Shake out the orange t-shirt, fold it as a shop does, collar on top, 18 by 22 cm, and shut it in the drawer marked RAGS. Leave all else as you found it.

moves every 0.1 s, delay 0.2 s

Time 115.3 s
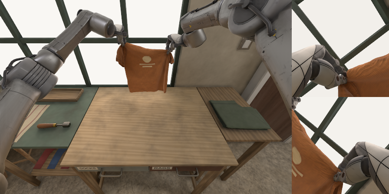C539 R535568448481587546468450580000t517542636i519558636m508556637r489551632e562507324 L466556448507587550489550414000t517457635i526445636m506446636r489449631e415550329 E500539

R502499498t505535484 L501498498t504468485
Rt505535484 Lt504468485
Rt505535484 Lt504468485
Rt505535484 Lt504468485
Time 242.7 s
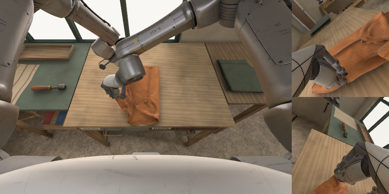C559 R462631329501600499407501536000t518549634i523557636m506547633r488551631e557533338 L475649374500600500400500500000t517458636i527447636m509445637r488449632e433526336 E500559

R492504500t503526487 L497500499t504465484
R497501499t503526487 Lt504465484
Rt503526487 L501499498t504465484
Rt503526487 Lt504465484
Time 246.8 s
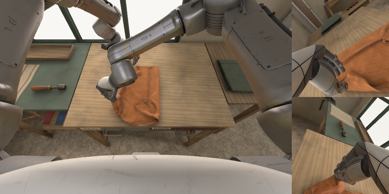C559 R456634330500600500409500541000t518549634i523558636m506547633r488551631e551538338 L478635393500600499400500497024t515470634i525429635m507429636r489429631e440525336 E500559

Rt503526487
Rt503526487 Lt500501500i500499500r500499500
Rt503526487 L503501498501502501500
Rt503526487 L506504497501505502500
Rt503526487 L511508496501508503500
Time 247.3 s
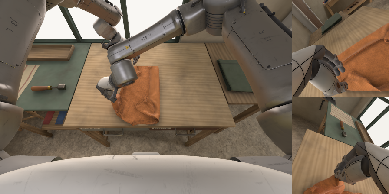C559 R456634330500600500409500541000t518549634i523558636m506547633r488551631e551538338 L478636393500600500400500498025t515470634i525429635m507429636r489428631e441526336 E500559

Rt503526487 L514512494501511505500
Rt503526487 L517515492501513506500
Rt503526487 L518515493502513506500
Rt503526487 L516517494502512506500
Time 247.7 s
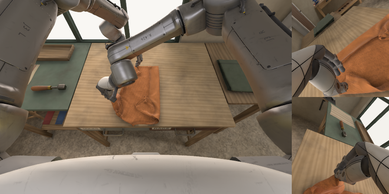C559 R456634330500600500409500541000t518549634i523558636m506547633r488551631e551538338 L482640392495600501401495510026t515470634i525429635m507429636r489428631e446529337 E500559

Rt503526487 L513518494501511505500
Rt503526487 L509521495501508503500
Rt503526487 L506523496
Rt503526487 L503521498
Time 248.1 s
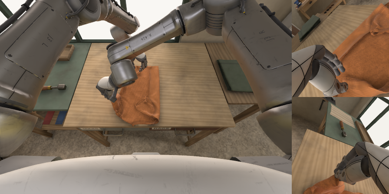C559 R456634330500600500409500541000t518549634i523558636m506547633r488551631e551538338 L488649390487599504405487527026t515470634i525429635m507429636r489428631e458538336 E500559

Rt503526487 L501517498
Rt503526487 L500510498
Rt503526487
Rt503526487
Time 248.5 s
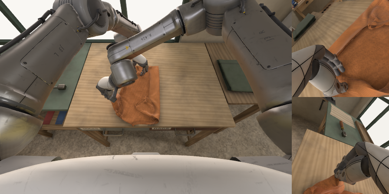C559 R456634330500600500409500541000t518549634i523558636m506547633r488551631e551538338 L489656390487599504405487528026t515470634i525429635m507429636r489428631e459544336 E500559

Rt503526487
Rt503526487
Rt503526487
Rt503526487 Lm500501499r500501500
Rt503526487 Lt501497500i500503500m500505499r500504500
Rt503526487 L500498499t501496500i500504500m500505500r500505500
Rt503526487 Lt501496500i500504500m500504500r500505500
Rt503526487 Lt501497500i500504500m500505500r500505500
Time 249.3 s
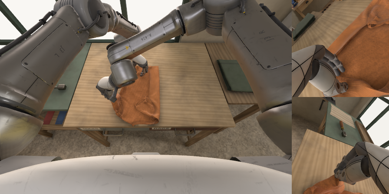C559 R456634330500600500409500541000t518549634i523558636m506547633r488551631e551538338 L489656390487599505405486527024t515470634i525429635m507431635r489429631e459545336 E500559

Rt503526487 L500499499t500497500i500504500m500505500r500505500
Rt503526487 Lt500497500i500505500m500505500r500505500
Rt503526487 Lt500497500i500505500m500505500r500505500
Rt503526487 Lt501497500i500505500m500505500r500505500
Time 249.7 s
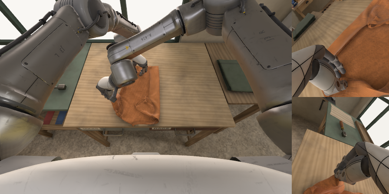C559 R456634330500600500409500541000t518549634i523558636m506547633r488551631e551538338 L489656390487599505405486527013t516465634i525435635m507437635r489436632e459545336 E500559

Rt503526487 Lt501497500i500505500m500505500r500506500
Rt503526487 Lt501496500i500505500m500505500r500506500
Rt503526487 Li500505500m500505500r500506500
Rt503526487 Lt501497501i500506500m500504500
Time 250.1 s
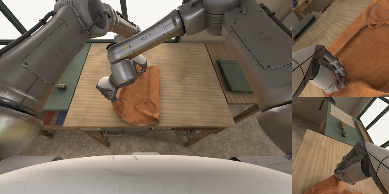C559 R456634330500600500409500541000t518549634i523558636m506547633r488551631e551538338 L489656390487599505405486527003t517461634i525441636m507444635r489443632e459545336 E500559

Rt503526487 Lt501497501i500505499
Rt503526487 Lt501495500
Rt503526487 Lt501493499
Rt503526487 Lt501492499
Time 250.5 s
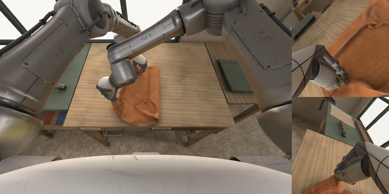C559 R456634330500600500409500541000t518549634i523558636m506547633r488551631e551538338 L489656390487599505405486527000t517458635i525447635m507448636r489449632e459545336 E500559

Rt503526487 Lt501490497i498506498m499504498
Rt503526487 Lt502479491i496512495m499507496
Rt503526487 Lt504469485i494518492m499510494
Rt503526487 Lt504469485
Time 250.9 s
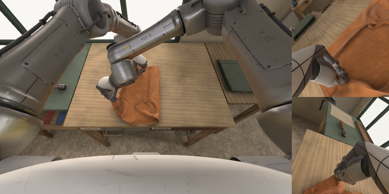C559 R456634330500600500409500541000t518549633i523558636m506547633r488551631e551538338 L489656390487599505405486527000t518454635i525447635m506449636r489449632e459545336 E500559

Rt503526487 Lt504470486m499509495
Rt503526487 Lt503471486
Rt503526487 L499497499500499500500t503471486
Rt503526487 L497494501499497499500t503471486
Rt503526487 L494491504499495497500t503471486
Rt503526487 L492488506499493496500t503471486
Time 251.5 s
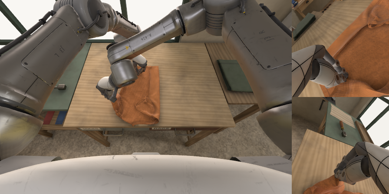C559 R456634330500600500409500541000t518549633i523558636m506547633r488551631e551538338 L488656390487599504404487526000t518453634i527448635m506450635r489449632e459545336 E500559

Rt503526487 L491487507499491495500t503472486
Rt503526487 L490487508499490495500t503472486
Rt503526487 L490489509499489496500t503472486
Rt503526487 L490490510499487496500t503472486
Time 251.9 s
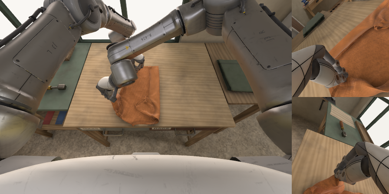C559 R456634330500600500409500541000t518549633i523558636m506547633r488551631e551538338 L485651393493600501402493516000t518452634i527447635m506450635r489449632e454542337 E500559

Rt503526487 L491492510500488496500t503472486
Rt503526487 L493494507500491497500t503472486
Rt503526487 L496496504500495498500t500501500i498498500m500495500r500496500
Rt503526487
